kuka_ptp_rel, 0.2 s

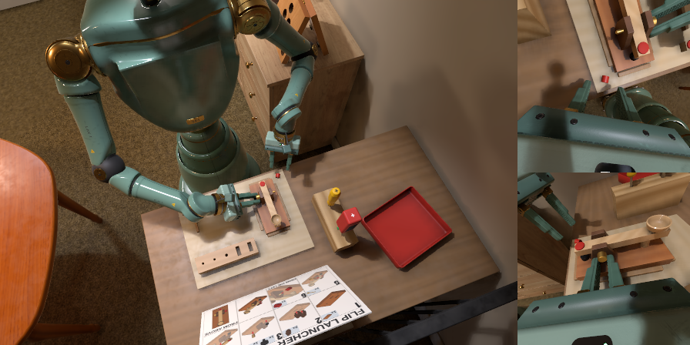R joints 42 14 -65 74 -99 47 -79, 440 103 54, 1 88 -48, 100 -1 0, 15. L joints -3 40 -18 130 60 -94 36, 355 227 62, 36 -22 -91, -50 -86 1, 46. Torso joints 375. Base. Camera 798 34 1078, -40 10 -91, 33 94 -4

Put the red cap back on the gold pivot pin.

R: GRIP(0.0)
L: PTP_REL {A1 -0.04, A2 0.03, A3 0.02, A4 -0.11, A5 -0.05, A6 0.18, A7 -0.14}
